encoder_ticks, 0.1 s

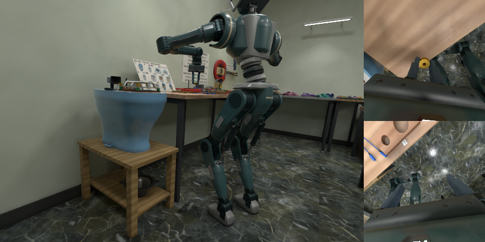R joints 57 66 -38 126 92 -115 55, 347 -298 1023, -1 0 -100, 0 -100 0, 110. L joints 64 53 -79 134 72 -93 49, 313 174 886, 0 0 -100, -49 -87 0, 25. Torso joints 391. Base. Camera -795 940 846, 84 -51 -18, -51 -86 5
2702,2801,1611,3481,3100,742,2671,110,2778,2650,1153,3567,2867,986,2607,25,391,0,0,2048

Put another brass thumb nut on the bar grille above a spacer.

2702,2801,1611,3481,3100,742,2672,110,2819,2718,1214,3573,2961,953,2625,9,391,0,0,2048
